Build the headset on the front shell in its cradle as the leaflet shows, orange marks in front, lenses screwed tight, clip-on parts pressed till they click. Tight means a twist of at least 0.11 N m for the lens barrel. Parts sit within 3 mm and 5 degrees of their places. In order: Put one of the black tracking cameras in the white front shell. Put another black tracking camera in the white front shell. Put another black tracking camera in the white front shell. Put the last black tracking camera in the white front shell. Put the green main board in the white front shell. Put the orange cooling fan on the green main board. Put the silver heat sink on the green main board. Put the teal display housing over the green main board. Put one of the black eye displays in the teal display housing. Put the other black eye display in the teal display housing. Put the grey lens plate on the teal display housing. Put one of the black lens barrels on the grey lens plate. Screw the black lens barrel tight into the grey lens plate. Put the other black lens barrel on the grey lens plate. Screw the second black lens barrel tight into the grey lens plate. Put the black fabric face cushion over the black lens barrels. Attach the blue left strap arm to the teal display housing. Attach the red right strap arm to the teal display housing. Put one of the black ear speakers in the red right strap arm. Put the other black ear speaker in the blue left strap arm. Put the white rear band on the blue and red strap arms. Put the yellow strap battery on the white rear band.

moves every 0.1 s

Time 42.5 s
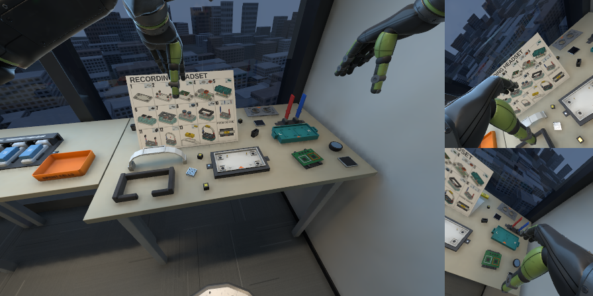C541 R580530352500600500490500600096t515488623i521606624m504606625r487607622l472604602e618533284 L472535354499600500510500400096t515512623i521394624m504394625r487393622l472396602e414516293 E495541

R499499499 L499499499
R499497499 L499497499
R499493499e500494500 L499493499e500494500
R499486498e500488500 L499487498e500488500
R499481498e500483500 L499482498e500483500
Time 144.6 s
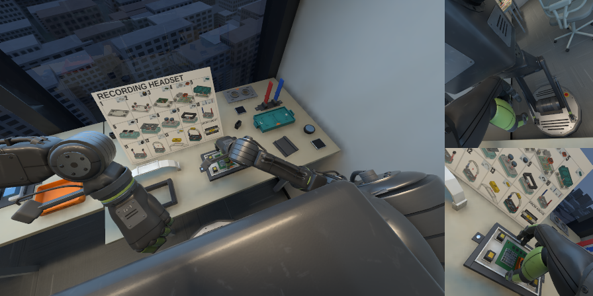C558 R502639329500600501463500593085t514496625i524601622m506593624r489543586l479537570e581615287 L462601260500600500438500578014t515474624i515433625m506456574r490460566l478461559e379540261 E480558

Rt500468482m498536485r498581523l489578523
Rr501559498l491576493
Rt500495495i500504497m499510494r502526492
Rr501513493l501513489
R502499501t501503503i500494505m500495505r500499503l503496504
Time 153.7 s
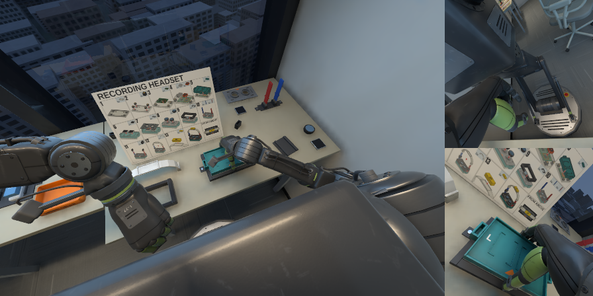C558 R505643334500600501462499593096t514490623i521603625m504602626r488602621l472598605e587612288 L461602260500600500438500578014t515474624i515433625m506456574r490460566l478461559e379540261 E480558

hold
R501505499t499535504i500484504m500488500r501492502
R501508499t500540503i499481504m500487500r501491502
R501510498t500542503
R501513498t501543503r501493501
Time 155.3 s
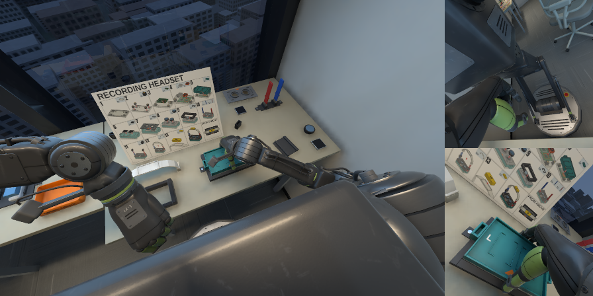C558 R505643333501600500462500593096t514487623i520606624m504603625r487603621l472598606e587612288 L461602260500600500438500578014t515474624i515433625m506456574r490460566l478461559e379540261 E480558

Rt500497499i500504498m500505499r500504500l500504498
Rt501495498i501506497m500507498r500507498l500509495
Rt501496498i501507496m500505498
Rt501499499i501508495l500504497
Ri501507495l499502498
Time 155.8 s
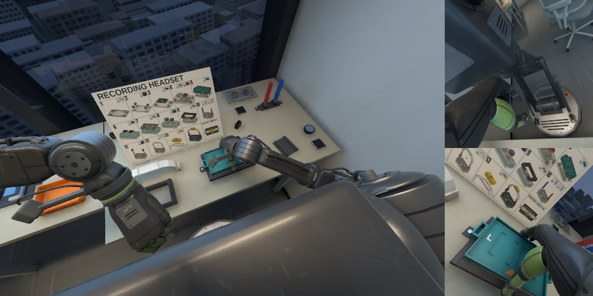C558 R506644333501600500462500593096t514483621i521611622m503610623r487611620l473606601e587612288 L461602260500600500438500578014t515474624i515433625m506456574r490460566l478461559e379540261 E480558

Ri501502497l499503498
Ri500497500
Rt501501500i500496502
Rl500501499
hold
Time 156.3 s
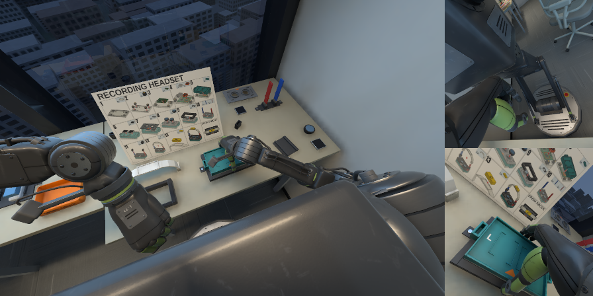C558 R506644333501600500462500593096t515485621i521610621m503610623r487611620l472608600e587612288 L462602260500600500438500578014t515474624i515433625m506456574r490460566l478461559e379540261 E480558

R500497500l500501499
R500489499l499503498
R501481499
R501479499
R500482500
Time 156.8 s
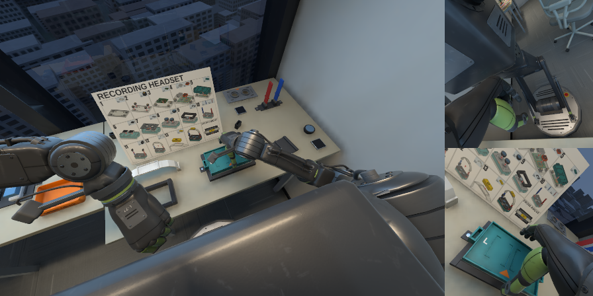C558 R506636333501600500462500593096t516484621i521609622m503610623r487611620l472607600e586611290 L462602260500600500438500578014t515474624i515433625m506456574r490460566l478461559e379540261 E480558

R500489499
R500495499
hold
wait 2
Rt500500501i500499501r500498501
Rt500501502i501498502m501499501r500477502l501492504
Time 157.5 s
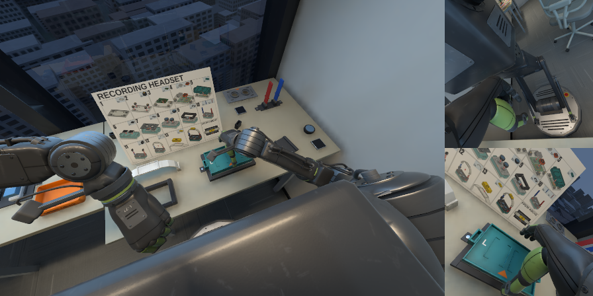C558 R506635333501600500462500593096t515484621i521609622m503610623r487611620l472608600e585611291 L462602260500600500438500578014t515474624i515433625m506456574r490460566l478461559e379540261 E480558

Rt500503502i502497502m502497501r501445489l503461506
Rm502497502r503436458l506437486
Rt500503501m502497501r502458449l506445459
Rr501486465l501474456
Rr501498488l502496473
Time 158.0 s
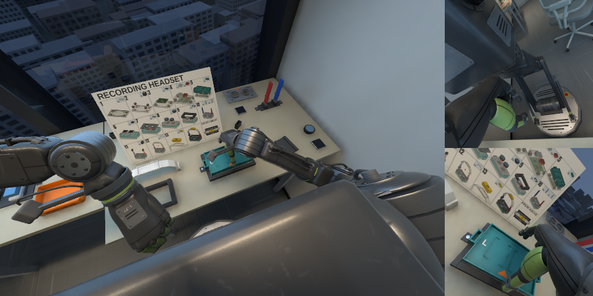C558 R506635333501600500462500593096t515488623i523606624m506606625r489540573l477538570e585611291 L462602260500600500438500578014t515474624i515433625m506456574r490460566l478461559e379540261 E480558

Rr501500494l501501491
Rt500504501i500496501m500497500l501500497
R501491501t500516501i500484501m500487500
R501479503
R505475518t499512500i501488500m500488500r500500499
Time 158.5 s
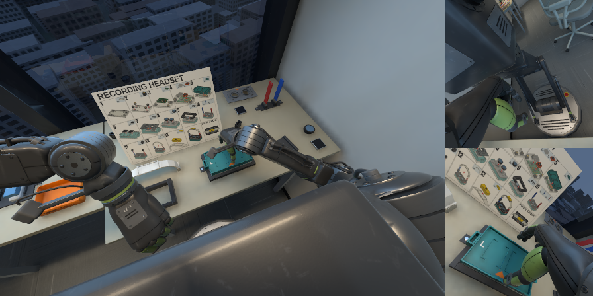C558 R506630334501600500462500593078t516501625i523592625m506596625r490540567l479539560e584610293 L461602260500600500438500578014t515474624i515433625m506456574r490460566l478461559e379540261 E480558

R510480538t499502500i500499500m500498500e503485523
R514490551t500514500i500492500m500491500r500500498l500500498
R515500555t500504500i500496500m500495500r499500500l501500500
R515505556m500495500
R515507556r500500501l500500501
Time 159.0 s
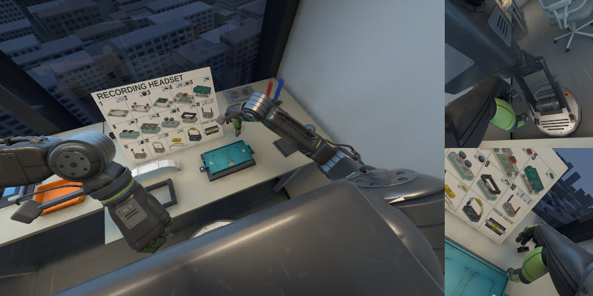C558 R512627360501600499462501593061t515510624i524585625m506586625r490540566l479539559e585603303 L461601260500600500438500578014t515474624i515433625m506456574r490460566l478461559e379540261 E480558

R515508555
R514508555501501500500
R514509555
R514510555
R513510552
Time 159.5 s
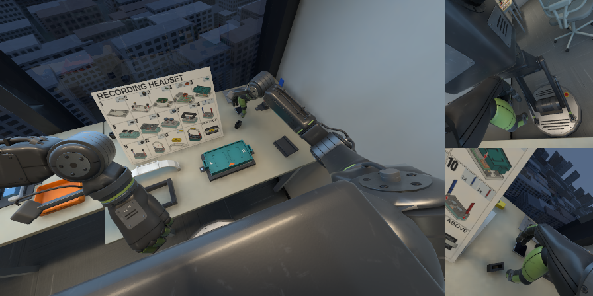C558 R520632391501600499463501593062t515509624i524585625m506586625r490540566l478539560e579598313 L462601260500600500438500578014t515474624i515433625m506456574r490460566l478461559e379540261 E480558

R512510546
R509511533
R505512519501501500500
R502509509
R501505503
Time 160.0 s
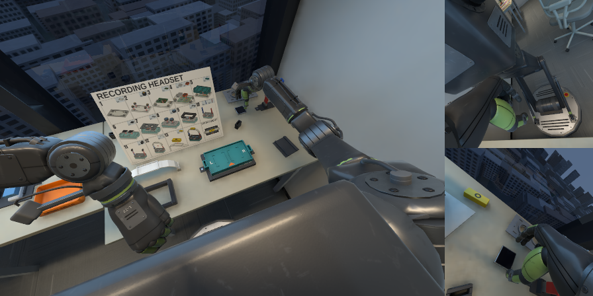C558 R524637407500600499464501593062t515509624i524585625m506586625r490540566l479539560e571594319 L462601259500600500438500578014t515474624i515433625m506456574r490460566l478461559e379539260 E480558

hold
hold
hold
hold
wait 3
R499505498
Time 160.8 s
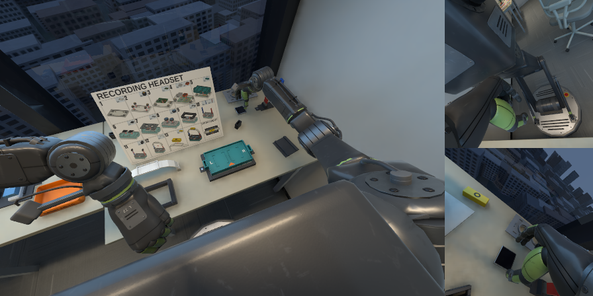C558 R524638408500600500464500593062t515509624i524585625m506586625r490540566l479539560e571594319 L462601259500600500438500578014t515474624i515433625m506456574r490460566l478461559e379539260 E480558

R498513499
R498522499
R499526499501499500500
R500519498
R500509499t500505500i500495500m500495500
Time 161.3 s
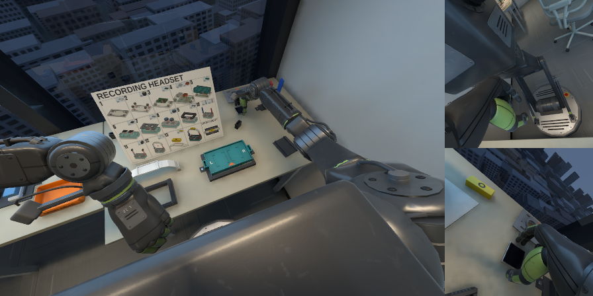C558 R524649408500600500463500593062t515509624i524585625m506586625r490540566l479539560e568597317 L462601259500600500438500578014t515474624i515433625m506456574r490460566l478461559e379539260 E480558

R500503499
Rt500505500i500495500m500495500
Rt500504500i500495500m500495500
R500499499t500504500i500495500m500495500
Rt500504500i500495500m500495500
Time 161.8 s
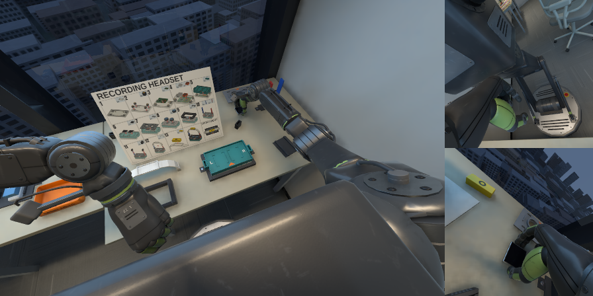C558 R524650408500600501463499593048t515514624i524578625m506578625r490540566l479539560e568597317 L462601259500600500438500578014t515474624i515433625m506456574r490460566l478461559e379539260 E480558

Rt500499500i500501500m500495500
R500501499t500504500i500499500m500499500r500500499l500500499
R500502499t500508499i500497499m500498499r500500497l501500497
Rm500499499
R500503499i500497500m500497499r500500497l501501497
Rt501508499r500500497l501500497
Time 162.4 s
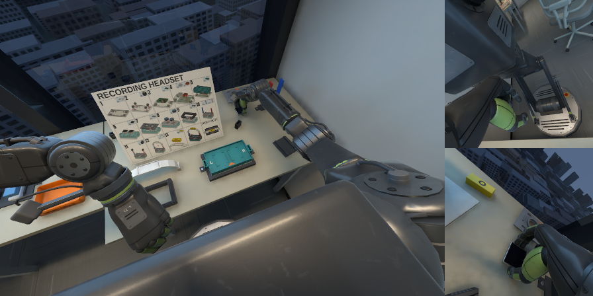C558 R524650408500600500463500593047t515514624i524576625m506576625r490540563l479539557e567597318 L462601260500600500438500578014t515474624i515433625m506456574r490460566l478461559e379540261 E480558

Rr500500497l500500498
R500500499r500500497l500500498
R500490498
R500476497
R497461488i499496500r500501498l500501499
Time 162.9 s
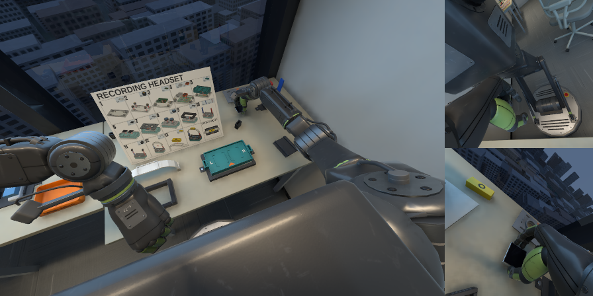C558 R524646407500600501463500593047t515515624i524576626m506576625r490540560l479539554e569597317 L462601259500600500438500578014t515474624i515433625m506456574r490460566l478461559e379540260 E480558

R493454476
R487463462
R483477451r499501499l500501499e518506486
R481489445e516509483
R481496444
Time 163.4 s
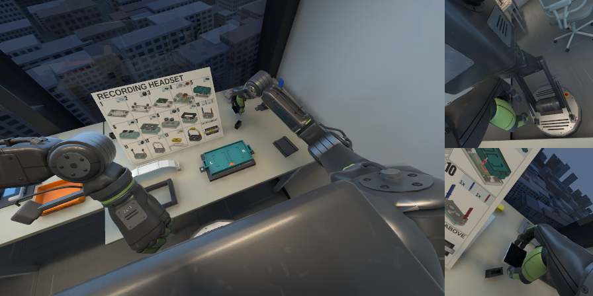C558 R517630387500600502463499593046t515515624i523576626m506576625r490541558l478541552e579599311 L462602259500600500438500578014t515474624i515433625m506456574r490460566l478461559e379540261 E480558

R481499443
R481499443
R481500443499500500500
R481500443
R481500443
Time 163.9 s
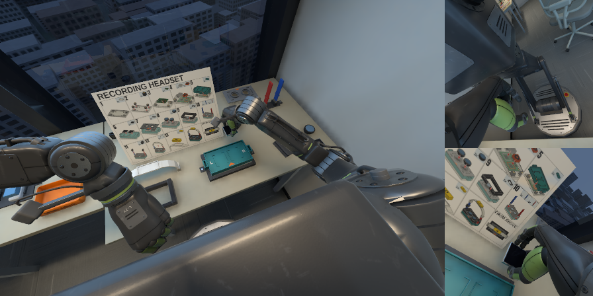C558 R507630357500600501463499593046t515515624i523576626m506576625r490541557l478541552e581607301 L462602260500600500438500578014t515474624i515433625m506456574r490460566l478461559e379540261 E480558

R481501444
R482502449
R485505456
R490510470e495508490
R495513484
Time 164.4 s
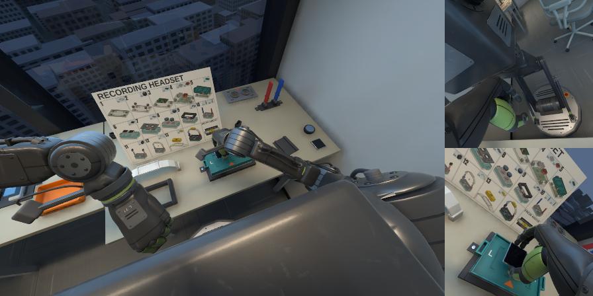C558 R499632333500600501463499593046t515515624i523576626m506576625r490541557l478541552e577614293 L462602260500600500438500578014t515474624i515433625m506456574r490460566l478461559e379540261 E480558

R499509494
R500503497
hold
R500499499
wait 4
R501500500
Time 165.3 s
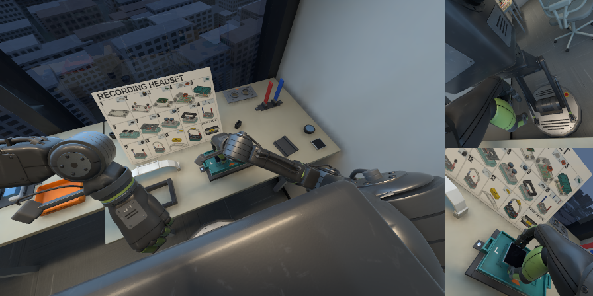C558 R498636331500600500463500593046t515515624i523576626m506576625r490541557l478541552e577614292 L462602260500600500438500578014t515474624i515433625m506456574r490460566l478461559e379540261 E480558

hold
hold
hold
R501502499
R501506499500499500500
R500508499
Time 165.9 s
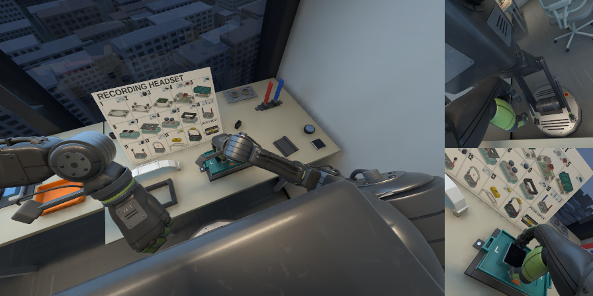C558 R498637331500600500462500593046t515515624i523576626m506576625r490541557l478541552e578614291 L462602260500600500438500578014t515474624i515433625m506456574r490460566l478461559e379540261 E480558

R500508499
R500506499
R501504499
R501503499
R500503500t499508500i500496499r500501500
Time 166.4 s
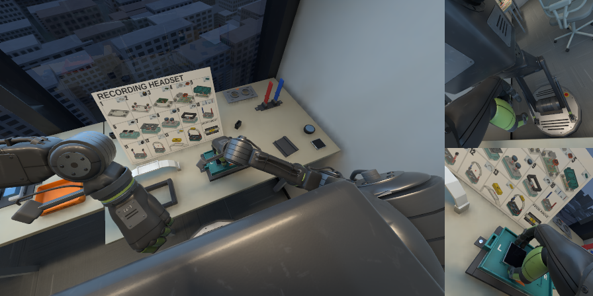C558 R498641331500600500462500593046t515515624i523576626m506576625r490541557l478541552e579615290 L462602260500600500438500578014t515474624i515433625m506456574r490460566l478461559e379540261 E480558

hold
hold
R501500499
R501499499t500506500i500498500m500498500
R500498499t500502500i500499500m500499500
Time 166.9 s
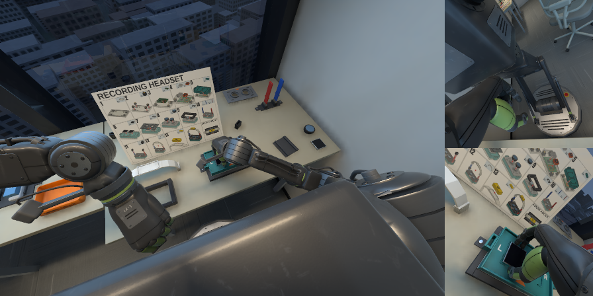C558 R498641331501600500462500593047t515515625i524576626m506576625r490542558l478541552e579615290 L462602260500600500438500578014t515474624i515433625m506456574r490460566l478461559e379540261 E480558

Rt500499500i500501500m500501500
Rt500497500i500503500m500503500
Rt500495500i500505500m500505500
hold
R501499500t500498500i500504500m500503500r500500502l500500502
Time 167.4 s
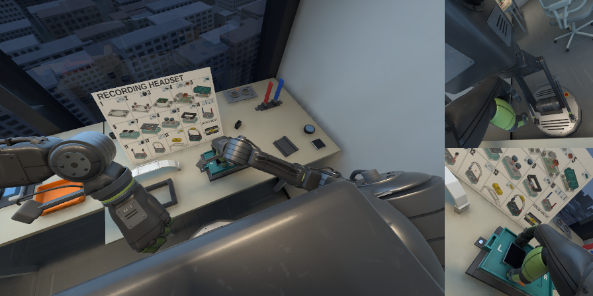C558 R498641331500600500462500593057t515510625i524581626m506581625r490542558l478541552e579615290 L462602260500600500438500578014t515474624i515433625m506456574r490460566l478461559e379540261 E480558

Ri500502500r500500504l500500503
Rt500501500m500501500r500499503l500500503
Rr500500502l501497504
R500497499r500500502l501498503
R500485499r500500502l501499503
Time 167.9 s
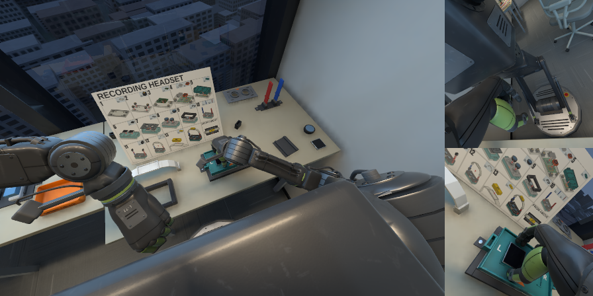C558 R498640331501600500462500593057t515510625i524583626m506582625r490542562l478539558e579615290 L462602260500600500438500578014t515474624i515433625m506456574r490460566l478461559e379540261 E480558

R503472501t500498500i500503500m500503500r500500502
R516462510r500500502l500500502
R530460519
R543471526
R551485531r500499501
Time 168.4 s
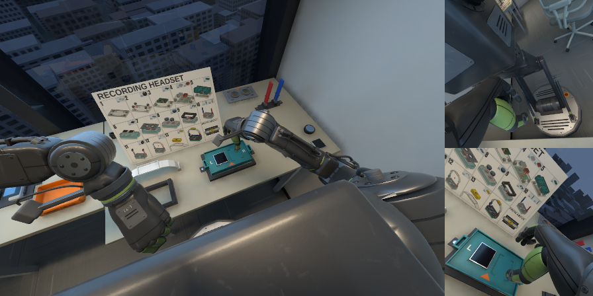C558 R510623338500600501462500593062t515509625i524585626m506585625r490542565l478539560e586608296 L462602260500600500438500578014t515474624i515433625m506456574r490460566l478461559e380540261 E480558

R555494534e550467493
R555498534r500499501
R555500532
R556501529
R558502523
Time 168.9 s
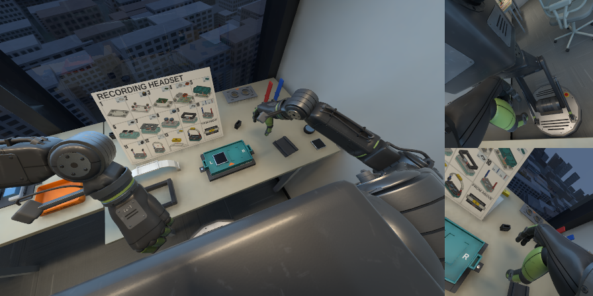C558 R543623358500600500462500593062t515508625i524585626m506585625r490540566l478539560e610589290 L461602260500600500438500578014t515474624i515433625m506456574r490460566l478461559e379540261 E480558

R560504516e531464477
R559506508e522481470
R558507501e514494466
R559509494e510501462
R561510491
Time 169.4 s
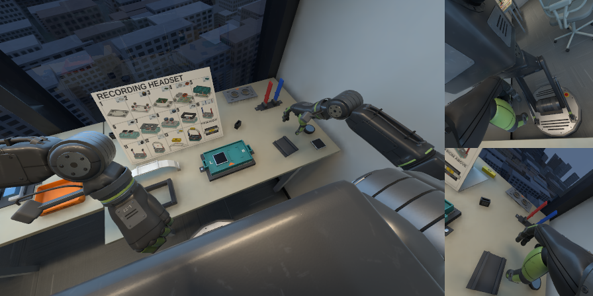C558 R572627361500600500462499593062t515508625i524585626m506585625r490540566l478539560e621579273 L461601260500600500438500578014t515474624i515433625m506456574r490460566l478461559e379540261 E480558

R562512489
R562511488
R557511489
R550512490
R537513493
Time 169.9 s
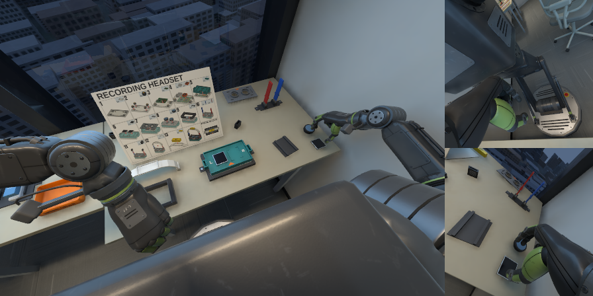C558 R606634355499600501462499593062t515508625i524585626m506585625r490540566l478539560e621582259 L461601260500600500438500578014t515474624i515433625m506456574r490460566l478461559e379540261 E480558

R522513496
R509509498
R503504498
hold
hold
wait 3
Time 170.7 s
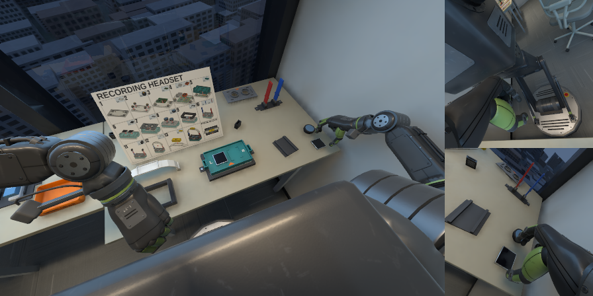C558 R611638354500600501462500593062t515508625i524585626m506585625r490540566l478539560e621584258 L461601260500600500438500578014t515474624i515433625m506456574r490460566l478461559e379540261 E480558

R498498500
hold
hold
hold
R500506500
R500514500
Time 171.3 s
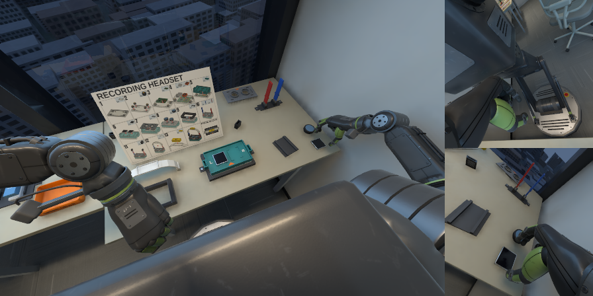C558 R610639354500600500462500593062t515508625i524585626m506585625r490540566l478539560e621584258 L461601260500600500438500578014t515474624i515433625m506456574r490460566l478461559e379540261 E480558

R500522500500501500500
R500526500
R499520500
R499510500t500503500i500495500m500495500
R500503500
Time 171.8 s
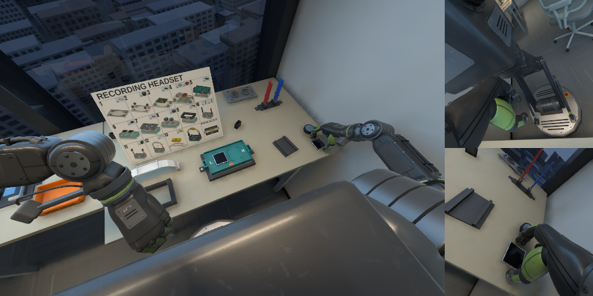C558 R610650355500600500463500593062t515509625i524585626m506585625r490540566l478539560e618588259 L461601260500600500438500578014t515474624i515433625m506456574r490460566l478461559e379540261 E480558

R499501499m500495500
Rt500503500i500495500m500495500
Ri500495500m500495500
Rt501504500i500495500m500495500
Ri500494500m500495500
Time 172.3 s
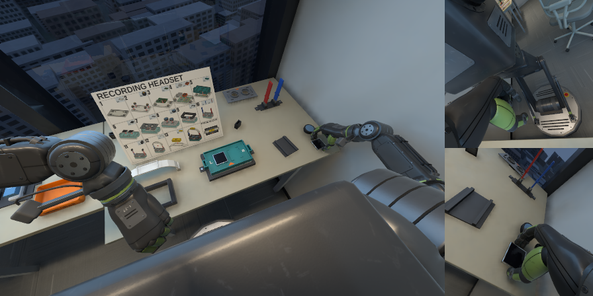C558 R610650355500600500463500593050t515512625i524577626m506577625r490540566l478539560e618588259 L461601260500600500438500578014t515474624i515433625m506456574r490460566l478461559e379540261 E480558

R500501499t500500499i500494500m500499500
R500502499t500501500i500499500m500499500
R500503498t500507499i499498499m500498499r500500499l501500499
Rt501510499i499498499m500497499r500500497l501500497
Ri499497499m500496499
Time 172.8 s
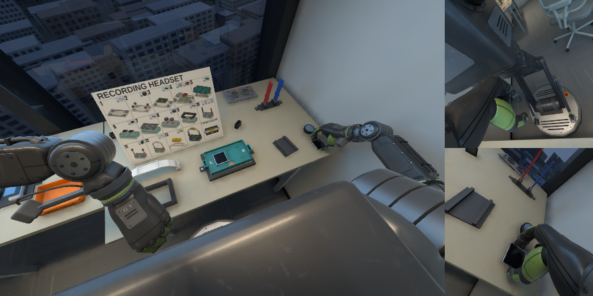C558 R611650355500600501463499593048t515512624i524575625m506574625r490540565l479539559e618588260 L461601260500600500438500578014t515474624i515433625m506456574r490460566l478461559e379540261 E480558

Ri500496500r500500497l501500497
R500500499r500500497l501500497
R499490499
R496477498r500500497l500500498
R482464497
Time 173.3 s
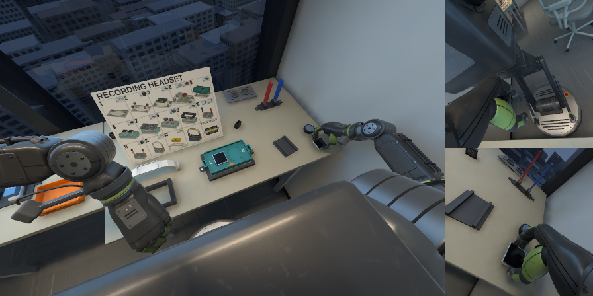C558 R610646354500600500463500593046t515513624i524575626m507574625r490540560l479539555e619587258 L461601260500600500438500578014t515474624i515433625m506456574r490460566l478461559e379540261 E480558

R466461494e507487493
R453470491r500501499l500501499e504492495
R445483489e500499499
R442492489
R442496489r500501499l500501499
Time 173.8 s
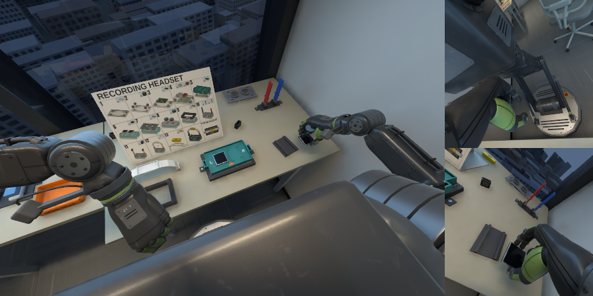C558 R585634350501600500463500593046t515513624i524575626m507574625r490541558l479540553e621584257 L461601260500600500438500578014t515474624i515433625m506456574r490460566l478461559e379540261 E480558

R442496489
R442496489
R441496489
R441496489
R442496489
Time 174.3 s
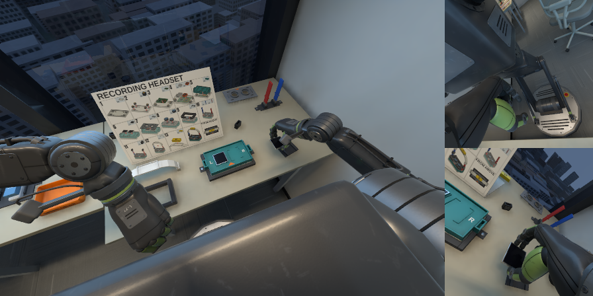C558 R553632344501600500463500593046t515513624i524575626m507574625r490542558l478541552e615592267 L461601260500600500438500578014t515474624i515433625m506456574r490460566l478461559e379540261 E480558

R442497489e469533526
R441497489
R442498489500500501500
R446500489
R454503490
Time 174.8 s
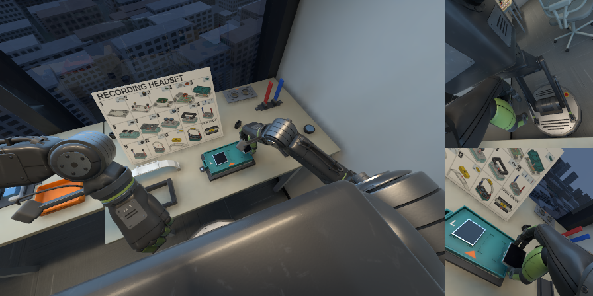C558 R523632339500600501463500593046t515513624i524575626m507574625r490542558l478541552e594610281 L461601260500600500438500578014t515474624i515433625m506456574r490460566l478461559e379540261 E480558

R470508493
R485511496
R495509498
R498504499
hold
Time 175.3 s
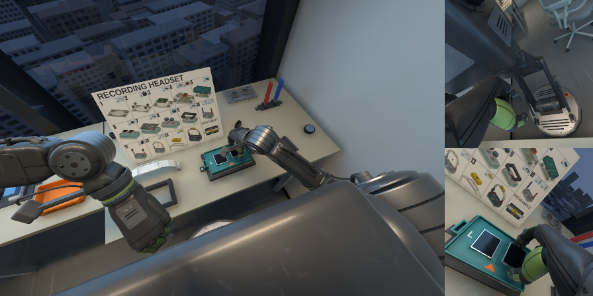C558 R513636337500600500463500593046t515513624i524575626m507574625r490542558l478541552e587615281 L461601260500600500438500578014t515474624i515433625m506456574r490460566l478461559e379540261 E480558

hold
R501499499
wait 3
R501499499
hold
R501499499
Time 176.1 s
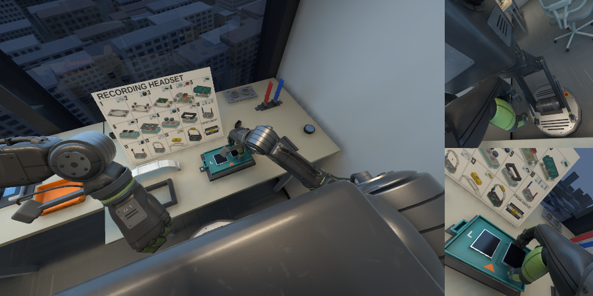C558 R514636337500600500463500593046t515513624i524575626m507574625r490542558l478541552e587614281 L461601260500600500438500578014t515474624i515433625m506456574r490460566l478461559e379540261 E480558

hold
hold
R499503499500498500500
R498506499500497500500t499508500r499501500
R499507499
R500507499
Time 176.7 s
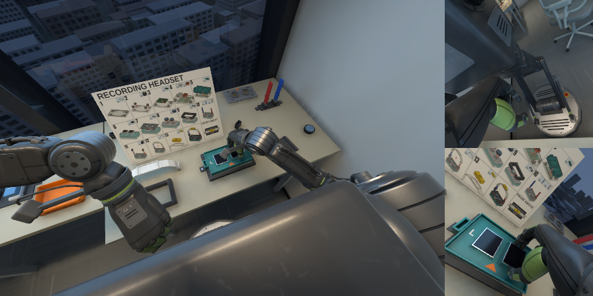C558 R513638337500600500461500592046t514513625i524575626m507575625r490542558l478541552e588614280 L461601260500600500438500578014t515474624i515433625m506456574r490460566l478461559e379540261 E480558

R500505499
R500503499
R500503499
R500503499t502508499
R500503499
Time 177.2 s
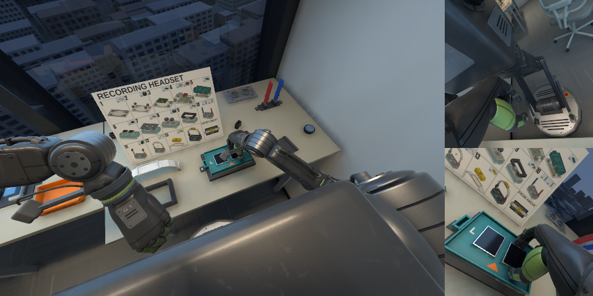C558 R513641337500600500461500592046t514513625i524575626m507574625r489542558l478541552e588615279 L461601260500600500438500578014t515474624i515433625m506456574r490460566l478461559e379540261 E480558

hold
hold
R500497499
R500493498
R500493499
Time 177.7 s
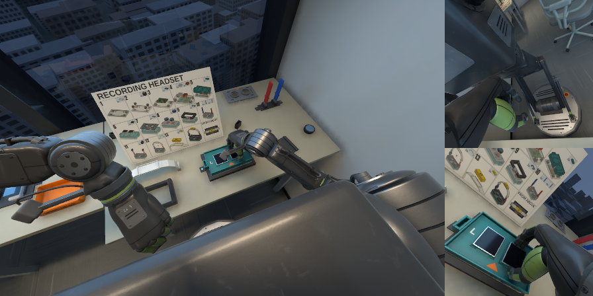C558 R513640337500600500461500592046t515513624i524575626m507574625r489542558l478541552e588615280 L461601260500600500438500578014t515474624i515433625m506456574r490460566l478461559e379540261 E480558

R501495499
hold
R500498499
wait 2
R500500500
hold
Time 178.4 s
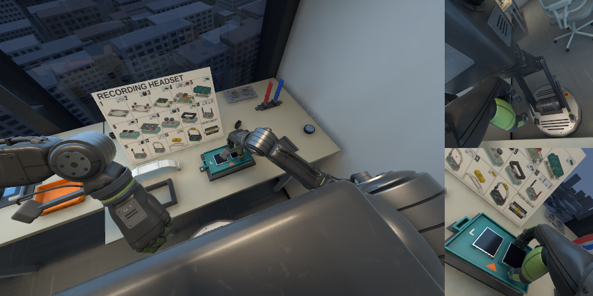C558 R513639337500600500461500592046t515513624i524575626m507574625r489542558l478541552e587614280 L461601260500600500438500578014t515474624i515433625m506456574r490460566l478461559e379540261 E480558

R500500499
R500501499
R500502499
R500503499
R500503499
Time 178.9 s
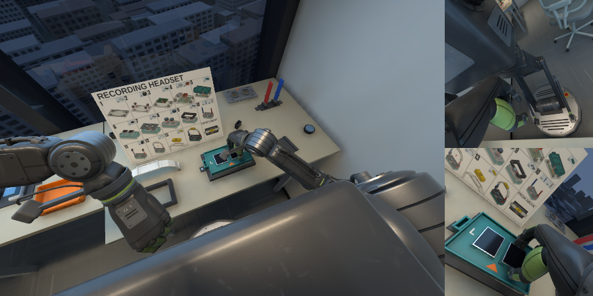C558 R513640337500600500461500592046t515513624i524575626m507574625r489542558l478541552e587615280 L461601260500600500438500578014t515474624i515433625m506456574r490460566l478461559e379540261 E480558

R500503499
hold
hold
R501500499
R500499499t500506500m500497500
Rt500502500i500499500m500499500
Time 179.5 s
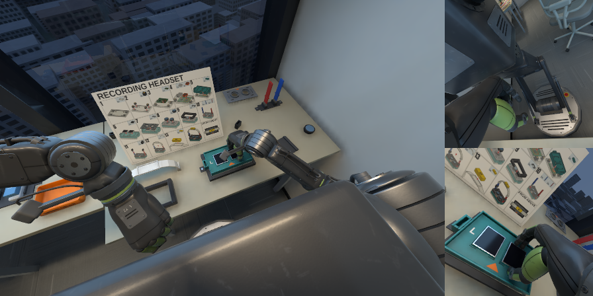C558 R513641338500600500461500592047t515513624i524575626m507574625r489542558l478541552e588615279 L461601260500600500438500578014t515474624i515433625m506456574r490460566l478461559e379540261 E480558

R500499499t500499500i500501500m500501500
Rt500497500i500504500m500504500
Rt500495500i500506500m500506500
Ri500509500m500508500r500498503l501499502
Rt500501500i500506500r500499505l501498503
